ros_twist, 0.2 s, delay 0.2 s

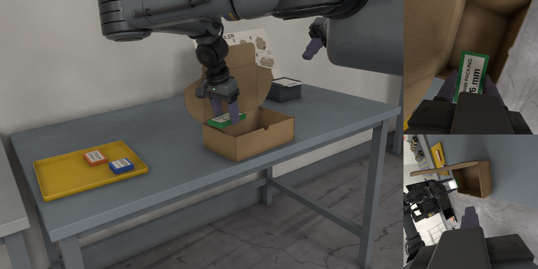R 480 -258 1026, -3 77 -64, 3 -64 -77, 0. L 479 75 895, 9 -25 -96, -98 -20 -4, 54. Base. Camera -378 683 1264, 79 -48 -37, -54 -84 -6

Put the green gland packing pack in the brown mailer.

right_twist: {linear: {x: 0.000, y: 0.000, z: 0.000}, angular: {x: 0.00, y: 0.00, z: 0.00}}
right_gripper: {position: 0.000}
left_twist: {linear: {x: -0.002, y: -0.054, z: -0.177}, angular: {x: 0.00, y: 0.00, z: -0.15}}
left_gripper: {position: 0.051}
cmd_vel: {linear: {x: 0.000, y: 0.000}, angular: {z: 0.00}}
